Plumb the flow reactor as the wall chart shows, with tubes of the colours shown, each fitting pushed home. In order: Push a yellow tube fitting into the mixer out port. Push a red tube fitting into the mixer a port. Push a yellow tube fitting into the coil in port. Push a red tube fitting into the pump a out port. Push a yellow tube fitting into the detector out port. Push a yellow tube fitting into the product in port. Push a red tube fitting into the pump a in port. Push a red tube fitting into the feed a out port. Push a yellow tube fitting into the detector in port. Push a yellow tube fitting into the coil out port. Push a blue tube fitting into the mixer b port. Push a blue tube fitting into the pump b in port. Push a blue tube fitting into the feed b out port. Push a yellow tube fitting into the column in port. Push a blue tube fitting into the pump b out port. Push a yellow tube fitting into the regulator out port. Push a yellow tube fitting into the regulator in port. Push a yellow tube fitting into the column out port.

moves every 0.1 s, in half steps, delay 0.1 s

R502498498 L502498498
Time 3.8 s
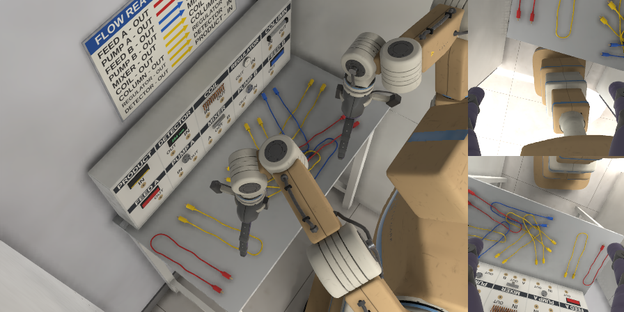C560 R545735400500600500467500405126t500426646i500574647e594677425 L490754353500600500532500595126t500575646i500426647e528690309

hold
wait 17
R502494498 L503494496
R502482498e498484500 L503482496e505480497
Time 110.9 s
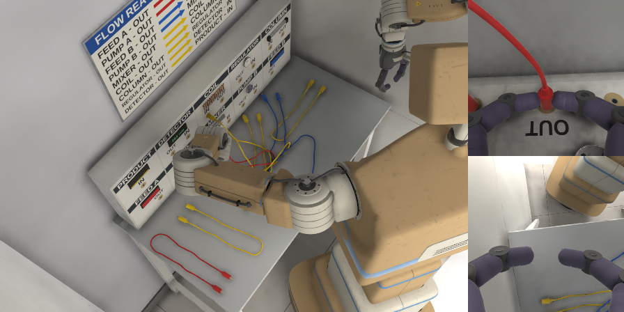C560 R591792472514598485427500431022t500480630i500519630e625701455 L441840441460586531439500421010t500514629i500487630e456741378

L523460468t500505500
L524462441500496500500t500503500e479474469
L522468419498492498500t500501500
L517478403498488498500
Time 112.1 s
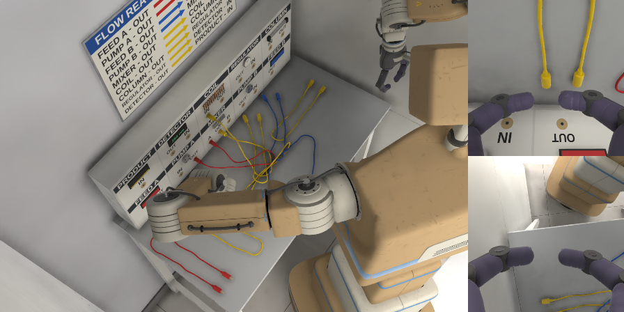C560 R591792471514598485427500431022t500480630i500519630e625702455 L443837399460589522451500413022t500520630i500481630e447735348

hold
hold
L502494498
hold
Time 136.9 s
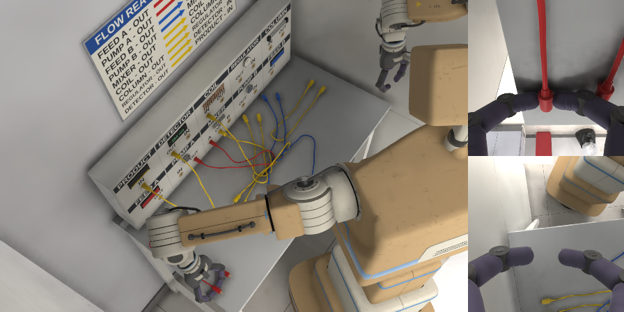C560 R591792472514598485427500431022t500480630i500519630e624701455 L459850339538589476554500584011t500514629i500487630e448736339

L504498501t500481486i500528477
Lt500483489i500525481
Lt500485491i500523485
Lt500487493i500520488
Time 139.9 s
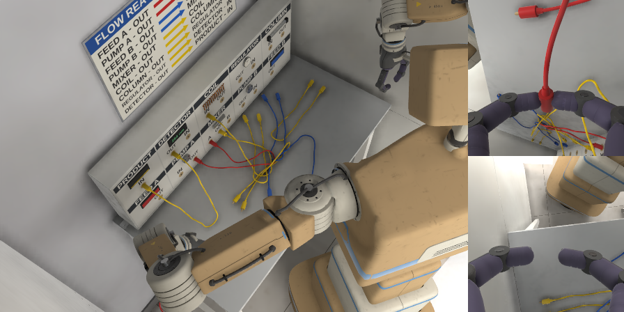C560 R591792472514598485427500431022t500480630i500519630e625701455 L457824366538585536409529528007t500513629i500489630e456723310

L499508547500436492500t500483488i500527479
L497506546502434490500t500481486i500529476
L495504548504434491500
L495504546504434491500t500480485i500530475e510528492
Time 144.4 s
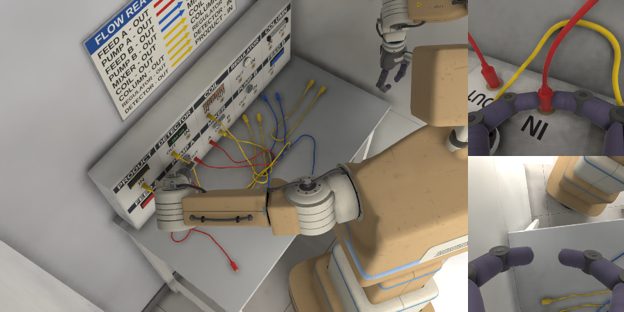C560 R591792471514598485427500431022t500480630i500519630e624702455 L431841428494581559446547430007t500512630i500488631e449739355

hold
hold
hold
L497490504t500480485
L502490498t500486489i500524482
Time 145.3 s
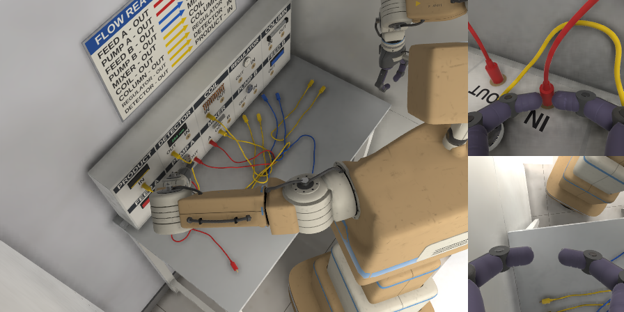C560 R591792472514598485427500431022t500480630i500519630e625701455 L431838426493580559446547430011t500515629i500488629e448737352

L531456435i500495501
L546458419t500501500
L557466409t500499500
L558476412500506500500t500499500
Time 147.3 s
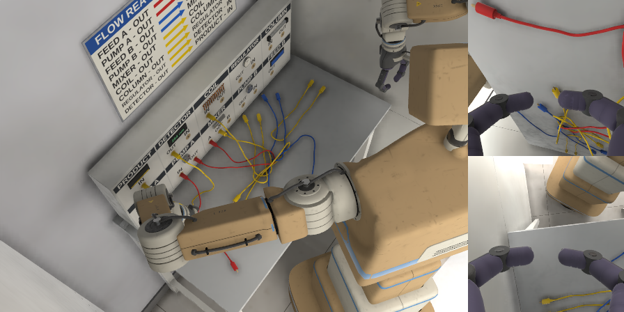C560 R591792472514598485427500431022t500480630i500519630e625701455 L458826379547587517430525567022t500520630i500480631e448726331

L521506467507568505500
L520506469507568504500e493506535
L518508471507568504500e497504534
L518508471510568502500e496502532
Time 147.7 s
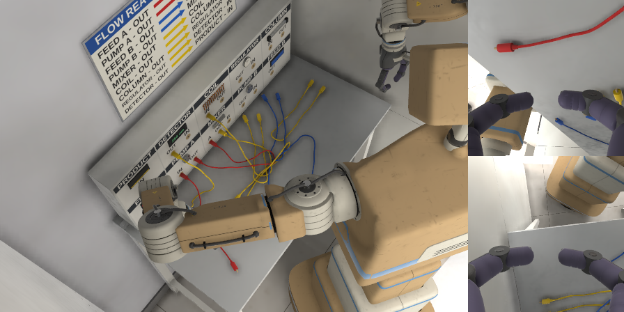C560 R591792472514598485427500431022t500480630i500519630e625701455 L462828372547588497473517595022t500520630i500480631e447727337

L521512467508566500500
L520512471508566500500
L520514469508566500500
L520514471509568498500
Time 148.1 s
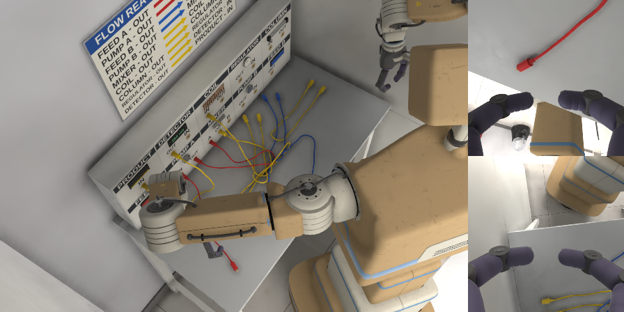C560 R591792472514598485427500431022t500480630i500519630e625701455 L465830366542589483514512598022t500520630i500480631e447728341

L520516471509566498500
L520516471509568496500
L520518473507566495500
L519520475505566493500
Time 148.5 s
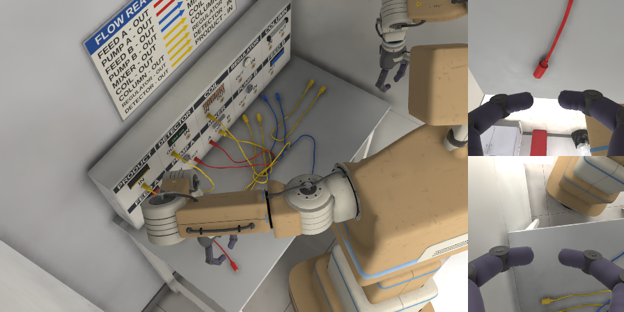C560 R591792472514598485427500431022t500480630i500519630e625701455 L468834360534589470558505581022t500520630i500480631e447730345

L517524477505558495500
L514524478503548494500
L511514486503528496500
hold
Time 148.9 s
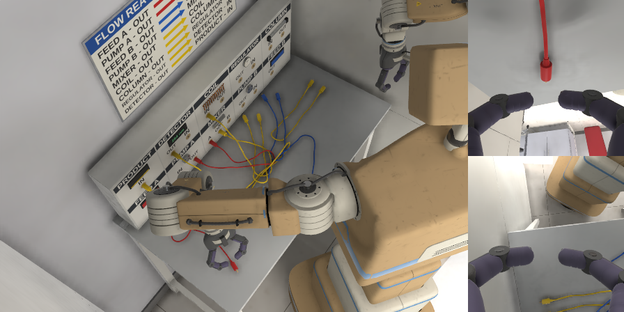C560 R591792472514598485427500431022t500480630i500519630e625701455 L471840355524589461585500553022t500520630i500480631e447734351

hold
hold
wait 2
L500496500
hold
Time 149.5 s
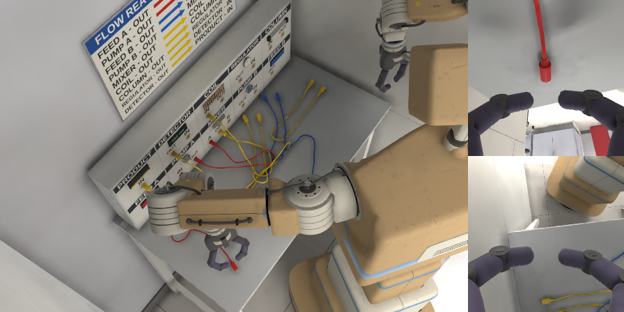C560 R591792472514598485427500431022t500480630i500519630e625701455 L471840356524589462585500552022t500520630i500480631e447733351

hold
hold
L505524497t500498499i500503499
L505548497t500493496i500512494
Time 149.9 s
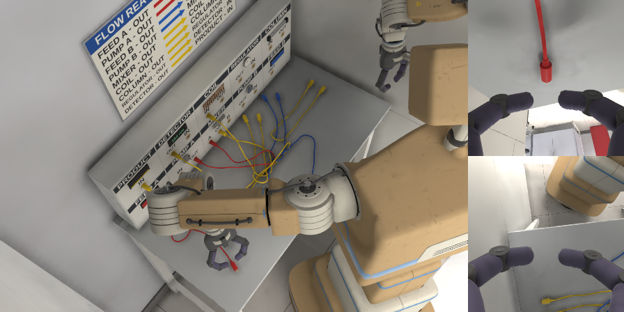C560 R591792472514598485427500431022t500480630i500519630e625701455 L471840356524589462585499553022t500520630i500481631e447733351

L505550497t500497498i500506497
L502534498t500492497i500513494
L502518498t500503503i500495504
Li500494504
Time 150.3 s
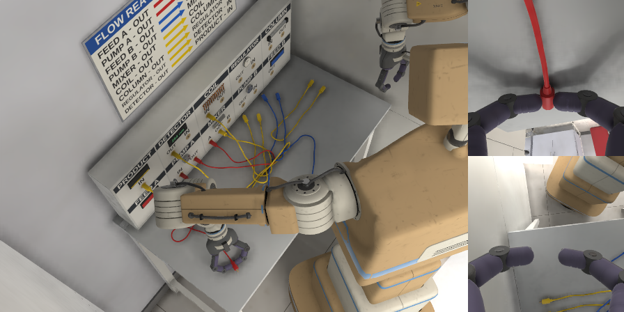C560 R591792472514598485427500431022t500480630i500519630e625701455 L471849355524589461585499552009t500515627i500489627e449739356

Li500493504
Lt500503502
Li500496502
Lt500496502i500503502
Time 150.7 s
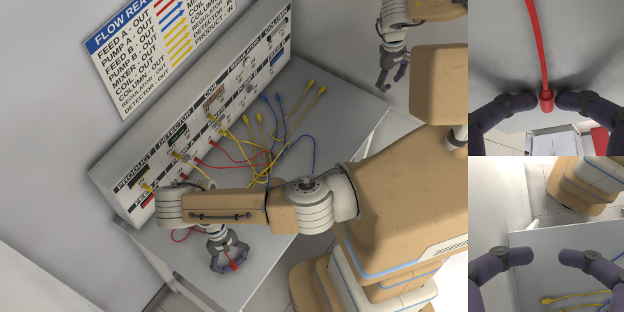C560 R591792472514598485427500431022t500480630i500519630e625701455 L471850355524589462585499552015t500516629i500485629e449739356

Li500503501
Lt500496501i500504501
Lt500500499i500502499
Lt500492495i500515492
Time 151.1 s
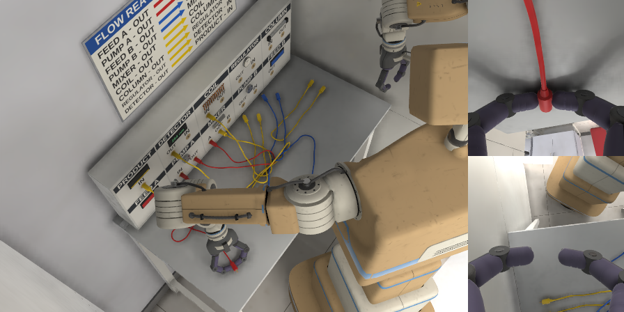C560 R591792472514598485427500431022t500480630i500519630e624701455 L471850355524589462585500552010t500513630i500486630e449739356

Lt500485489i500525482
Lt500481487i500528478
Li500527479
Lt500481487i500528478
hold
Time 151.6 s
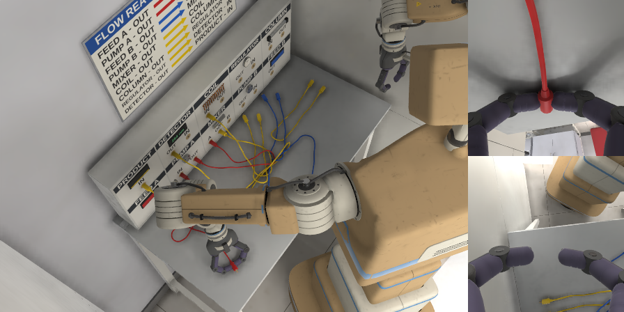C560 R591792472514598485427500431022t500480630i500519630e625701455 L471850355524589462585500552007t500512629i500488629e449739356

Li500529478
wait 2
L502490498
L500478500500498502500
L500464502500490502500t500482487i500527479
L497454504497476504500t500486491i500523484
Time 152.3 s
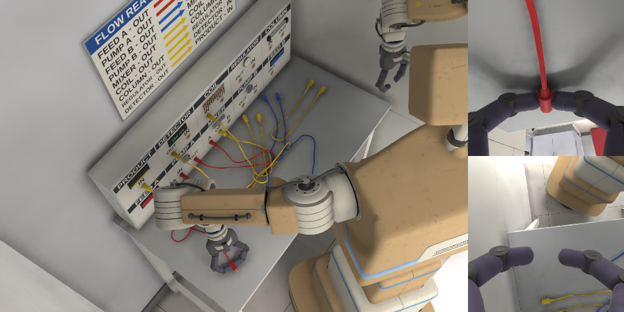C560 R591792472514598485427500431022t500480630i500519630e625701455 L470847356524589462585500553007t500512629i500488630e448737354

L497450504495458503500t500489493i500519488
L496450501493442505500t500492495i500514492
L494450501493432507500
L492450500493430507500
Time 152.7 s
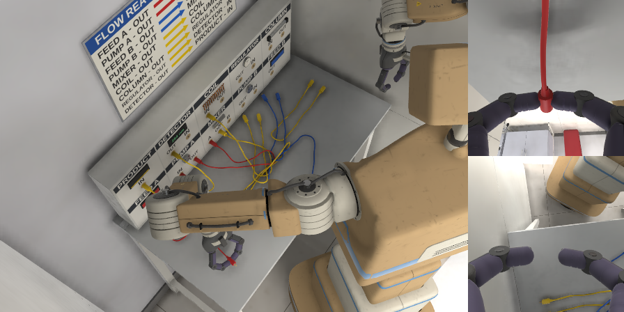C560 R591792472514598485427500431022t500480630i500519630e625701455 L470839356531589467568504573007t500512629i500488630e447733347

L489450502491432504500
L487454504489434502500t500489493i500517489
L480458506490432500500t500491495i500514492
L473462505490430500500
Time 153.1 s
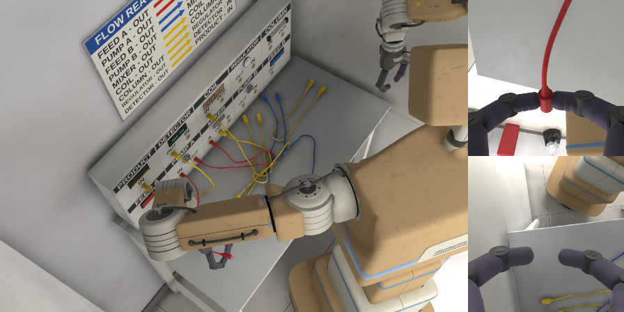C560 R591792472514598485427500431022t500480630i500519630e625701455 L467830358541589479526511596007t500512629i500488630e447728336

L467472504490432500500
L460482506490432498500
L458494506490432498500
L456502506491432496500t500490494i500516490
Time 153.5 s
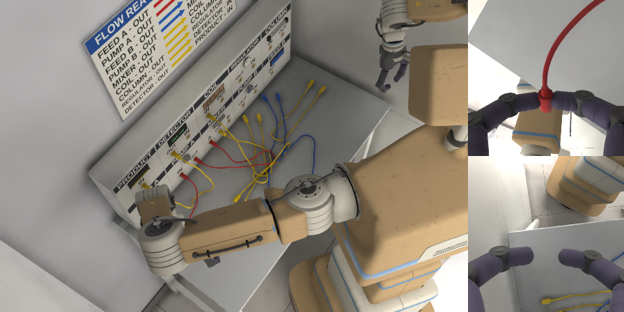C560 R591792472514598485427500431022t500480630i500519630e625701455 L460824359548588495477518596007t500512629i500488630e448725329

L456506506491430496500
L458508508493432495500t500488493i500519488
L460508508493432495500t500486491i500521485
L460510508493432493500t500484489i500524482
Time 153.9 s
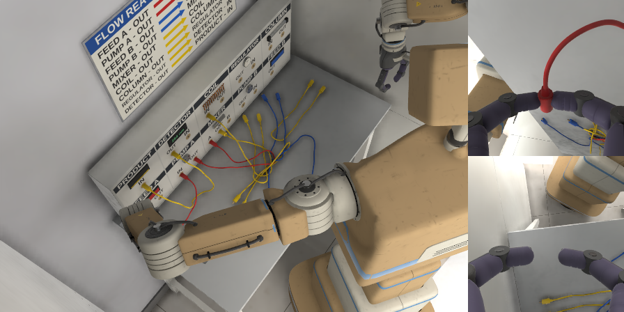C560 R591792472514598485427500431022t500480630i500519630e625701455 L450826362549586515433526569007t500512629i500488630e449725327

L461510513495430493500t500483488i500527480
L463508513498432491500t500481486i500529477
L462508515498430491500
L464508517500430492500t500480486i500530476
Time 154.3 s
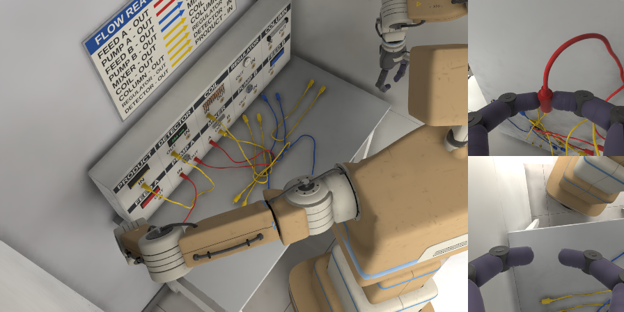C560 R591792472514598485427500431022t500480630i500519630e625701455 L442828365544584532412533534007t500512629i500488630e449725325

L466508520500430492500
L468508520502432490500
L467508522504430491500
L469508524504428491500
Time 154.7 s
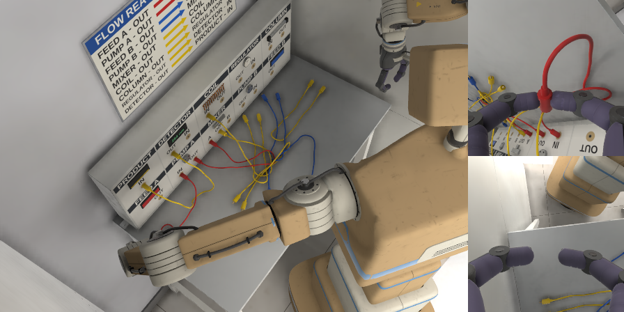C560 R591792472514598485427500431022t500480630i500519630e625701455 L434831369530582549409540490007t500511629i500488630e450726323

L470508527506428491500
L472508529505430493500
L473508533507430493500t500482487i500528478
L474508540507434493500t500480485i500531475
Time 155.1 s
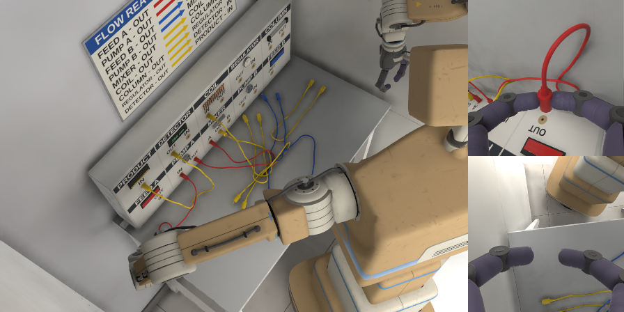C560 R591792472514598485427500431022t500480630i500519630e625701455 L425834376505579561431547445007t500511629i500488630e450728325

L474512560505458497500
L475518587502482498500t500482487i500529477e494538550
L493524600t500485490i500525482
L515528591t500483488i500527479
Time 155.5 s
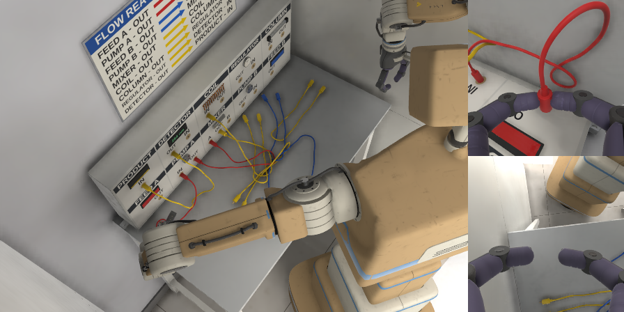C560 R591792472514598485427500431022t500480630i500519630e625701455 L419837390491577563447551432007t500511630i500488630e449734333

L522518574t500481486i500529476
L523512551t500484489i500526481
L514504523t500487492i500522486
Lt500491494i500517490
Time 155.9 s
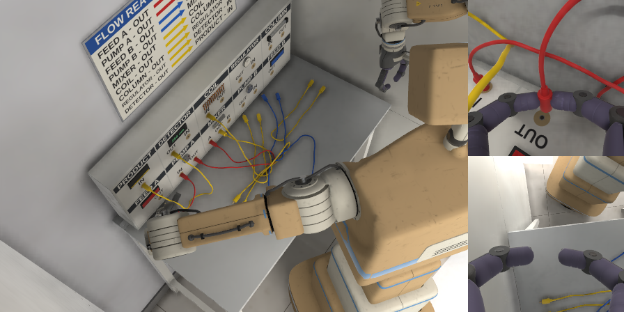C560 R591792472514598485427500431022t500480630i500519630e625701456 L422842403491577563448550431007t500511630i500488630e448737339

Li500516490
L502496498
L500496500
L491492504498504498500
